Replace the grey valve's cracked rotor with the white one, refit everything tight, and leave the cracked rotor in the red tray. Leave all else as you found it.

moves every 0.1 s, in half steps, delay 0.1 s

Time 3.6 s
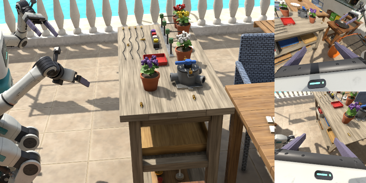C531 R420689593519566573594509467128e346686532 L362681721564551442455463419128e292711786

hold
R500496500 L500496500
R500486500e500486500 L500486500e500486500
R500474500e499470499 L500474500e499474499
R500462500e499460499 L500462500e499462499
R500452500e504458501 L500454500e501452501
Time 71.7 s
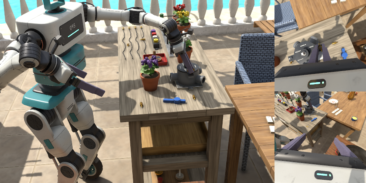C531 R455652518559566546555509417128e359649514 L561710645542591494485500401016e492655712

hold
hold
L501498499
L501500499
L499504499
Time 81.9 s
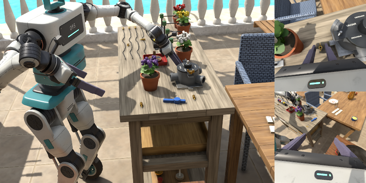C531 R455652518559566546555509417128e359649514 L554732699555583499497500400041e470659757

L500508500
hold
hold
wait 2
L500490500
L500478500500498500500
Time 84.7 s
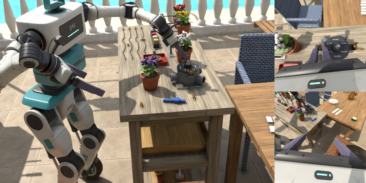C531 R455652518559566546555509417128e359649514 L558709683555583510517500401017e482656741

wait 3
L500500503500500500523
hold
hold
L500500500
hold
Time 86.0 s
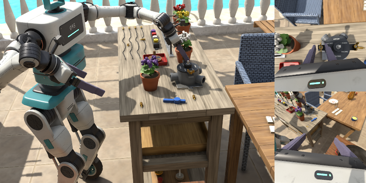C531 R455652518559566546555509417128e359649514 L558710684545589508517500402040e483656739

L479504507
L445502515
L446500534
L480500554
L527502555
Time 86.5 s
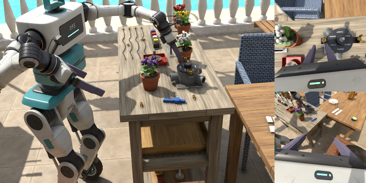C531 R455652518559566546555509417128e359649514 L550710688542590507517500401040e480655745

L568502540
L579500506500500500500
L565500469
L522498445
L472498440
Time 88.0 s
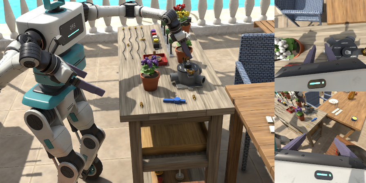C531 R455652518559566546555509417128e359649514 L564711691541591507517500401039e483655740

L437498459
L417500492
L435502528
L480502556
L525502557
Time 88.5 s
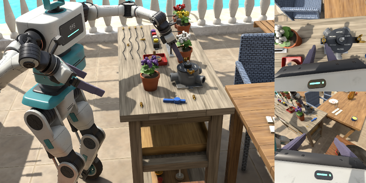C531 R455652518559566547555509417128e359649514 L550710688542590507517500401040e480655745

L568500540
L578500505
L562500469
L520498446
L473498442e510496482
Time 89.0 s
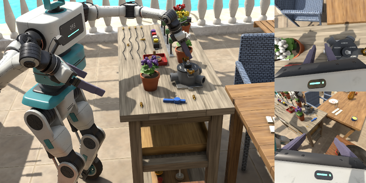C531 R455652518559566546555509417128e359649514 L564711691541591507517500401039e483655740

L438498460
L418500491
L435502528
L480502556
L527502558
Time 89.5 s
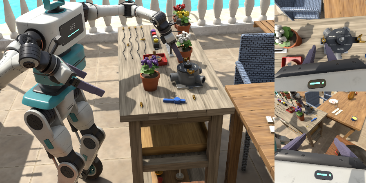C531 R455652518559566547555509417128e359649514 L550710688542590507517500401040e480655745

L566502541
L578500505
L562500469
L520498446
L471498448
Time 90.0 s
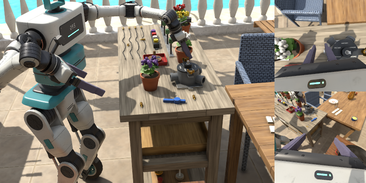C531 R455652518559566546555509417128e359649514 L564711691541591507517500401039e483655740

L456498459499500499461
L473502476
L492504489
L500502497
hold
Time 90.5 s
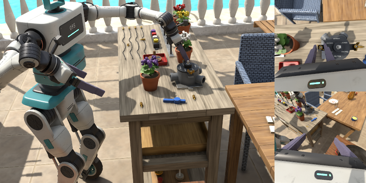C531 R455652518559566546555509417128e359649514 L558711683542591507517499401021e484656738

hold
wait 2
L501500501500514500500
L501500501501530499500
L501500501501536499500
L501500501500536500500
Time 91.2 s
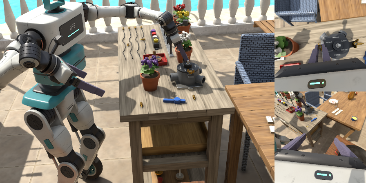C531 R455652518559566546555509417128e359649514 L558711683542591502506499400016e483656740

L501500501500536500500
L501500501501534499500
L501500501501534499500
L501500501500536500500
L501500501500536500500
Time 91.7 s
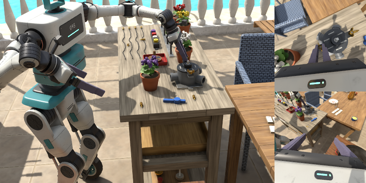C531 R455652518559566546555509417128e359649514 L558711683540591488473500404016e480655745

L500500500500536500500
L500500500500538500500
L500500500499536499500
L501500501499522499500
hold
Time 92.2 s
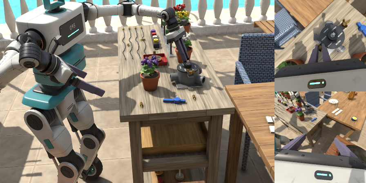C531 R455652518559566546555509417128e359649514 L558711682534591475443499418016e478655748

hold
L501500501501504499518
hold
L501500501499504499500
hold
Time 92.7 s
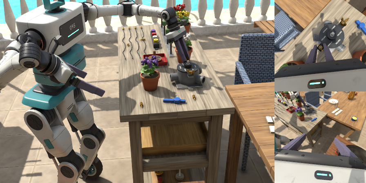C531 R455652518559566546555509417128e359649514 L558711682534591475441500419034e478655748

L499496501500502500500
L499478499
L499458496500500500504
L493446476500498500500
L488444453500496500504e519480476
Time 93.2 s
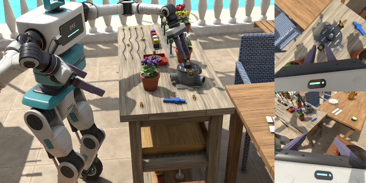C531 R455652518559566546555509417128e359649514 L558705682534590475441500420038e478654748

L482458428500494500500e524484465
L476476408499492499504e527490456
L475494401499492499500
L475502401500494500504
L474510402500496500500
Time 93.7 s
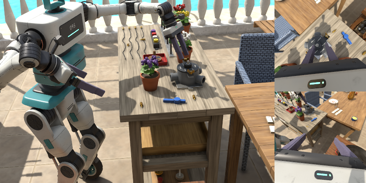C531 R455652518559566546555509417128e359649514 L552697659536590476446500416050e485651738

L474516402499494499504
L474524402499494499500
L475530404499494499500
L476536408499494499500
L476544411499496499500
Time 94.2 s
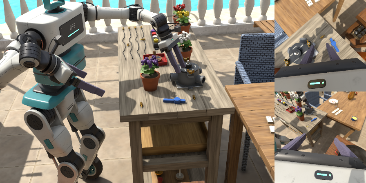C531 R455652518559566546555509417128e359649514 L546703632538590478451500413054e491653718

L478556418499496499500
L482566428499494499503
L488570448
L492568469499496499500
L496550487
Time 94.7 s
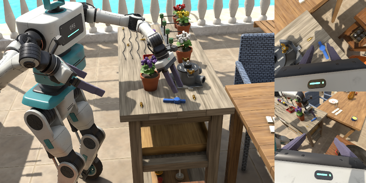C531 R455652518559566546555509417128e359649514 L541720614540589479455500411057e491660700

L499528496
L500512500
hold
hold
L499508501
L496520501
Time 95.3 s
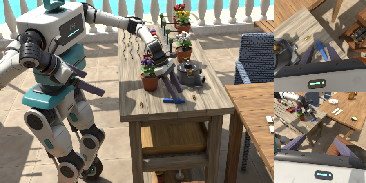C531 R455652518559566546555509417128e359649514 L540726613541589479455500411057e490664698

L497532500
L500536500500500500460
L500528500500500500460
L499516501500500500460
L499508501
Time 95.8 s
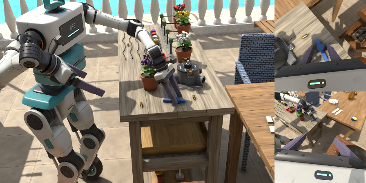C531 R455652518559566546555509417128e359649514 L540733613540589479455499411057e489668698

L500502500500500500460
L500500500500500500467
hold
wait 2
L500490500
L500476500
